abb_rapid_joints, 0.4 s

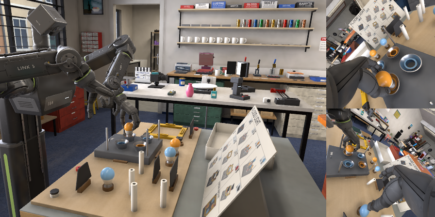R joints 123 72 -108 110 108 -62 -6, 486 -264 249, 0 0 -100, 73 68 0, 68, tips 13 -1 105, 20 80 105, 5 79 105, -8 34 55, -18 33 50. L joints 121 16 -127 120 61 -57 108, 467 8 112, 0 1 -100, -99 13 0, 38, tips 13 -14 104, 20 -64 105, 5 -64 105, -8 -33 51, -18 -33 45. Torso joints 735. Base. Camera 859 -964 476, -23 94 -26, 97 25 3
T_ROB_R: MoveAbsJ [122.8,71.9,-107.7,110.3,107.6,-62.1,-5.8], vmax, fine, tool0;
T_ROB_R: g_MoveTo 68.0;
T_ROB_R: Set_thumb [12.7,-1.1,104.5];
T_ROB_R: Set_index [20.3,79.8,105.3];
T_ROB_R: Set_middle [5.3,79.2,105.4];
T_ROB_R: Set_ring [-8.1,34.1,55.0];
T_ROB_R: Set_little [-17.5,32.6,50.1];
T_ROB_L: MoveAbsJ [121.2,15.7,-126.7,120.3,61.3,-57.2,108.0], vmax, fine, tool0;
T_ROB_L: g_MoveTo 37.7;
T_ROB_L: Set_thumb [13.0,-14.1,104.3];
T_ROB_L: Set_index [19.7,-64.5,105.3];
T_ROB_L: Set_middle [4.7,-64.2,104.9];
T_ROB_L: Set_ring [-8.3,-33.4,50.5];
T_ROB_L: Set_little [-17.6,-33.0,45.2];
Set_torso [734.6];
Set_base [0.0,0.0,0.0];

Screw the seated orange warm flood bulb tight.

T_ROB_R: MoveAbsJ [122.9,72.0,-107.7,110.4,107.6,-62.3,-5.8], vmax, fine, tool0;
T_ROB_R: g_MoveTo 67.7;
T_ROB_R: Set_thumb [12.8,-0.4,104.1];
T_ROB_R: Set_index [20.3,79.9,105.3];
T_ROB_R: Set_middle [5.3,79.3,105.4];
T_ROB_R: Set_ring [-8.1,34.2,55.0];
T_ROB_R: Set_little [-17.3,32.5,50.1];
T_ROB_L: MoveAbsJ [119.4,27.2,-129.4,115.8,77.6,-25.1,41.0], vmax, fine, tool0;
T_ROB_L: g_MoveTo 22.7;
T_ROB_L: Set_thumb [13.3,-28.2,101.6];
T_ROB_L: Set_index [19.0,-57.5,104.4];
T_ROB_L: Set_middle [4.9,-57.0,103.2];
T_ROB_L: Set_ring [-8.3,-34.4,47.4];
T_ROB_L: Set_little [-17.3,-33.3,43.7];
Set_base [-0.1,0.1,0.0];
